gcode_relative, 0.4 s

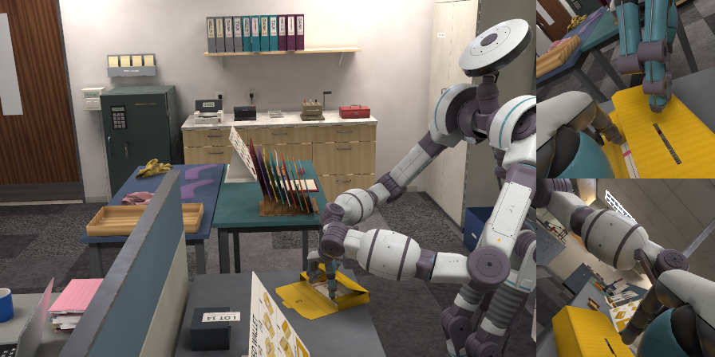R 617 14 880, 31 61 -73, 7 75 66, 18, tips 22 30 153, 23 84 155, 9 54 93. L 696 73 833, 1 -2 -100, -26 97 -2, 77, tips 23 10 151, 22 -121 155, 9 -54 93. Base. Camera 1187 1667 1714, -19 -94 -28, -98 20 -3

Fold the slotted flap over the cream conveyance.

T1 G91 G1 X3.2 Y2.5 Z-11.5 A0.0 B0.0 C0.0 S23.2
T2 G91 G1 X0.0 Y0.0 Z0.0 A0.0 B0.0 C0.0 S75.2
